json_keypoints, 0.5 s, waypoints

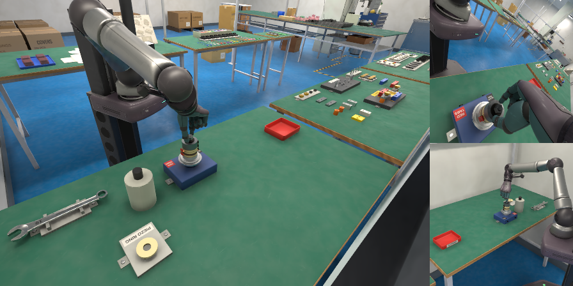R 486 -195 157, -1 -1 -100, -20 98 -1, 17, tips 14 25 125, 15 70 126, 6 43 69, -10 40 61, -22 40 55. Base. Camera 810 -679 542, -35 74 -58, 89 46 4
{"arm": {"points": [487.1, -193.7, 277.0, 489.7, -212.4, 157.2, 482.4, -176.6, 157.0], "thumb": [14.5, 24.9, 124.7], "index": [14.9, 69.9, 126.0], "middle": [6.2, 43.0, 69.2], "ring": [-10.1, 40.3, 61.2], "little": [-22.0, 40.0, 55.0]}, "base": [0.0, 0.0, 0.000]}

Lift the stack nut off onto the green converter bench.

{"arm": {"points": [485.7, -195.4, 276.9, 469.6, -202.5, 156.8, 501.8, -186.2, 156.9], "index": [15.0, 68.9, 125.9], "middle": [6.3, 43.3, 73.9], "ring": [-9.9, 40.0, 64.5], "little": [-21.5, 39.0, 59.3]}, "base": [0.0, -0.1, 0.000]}
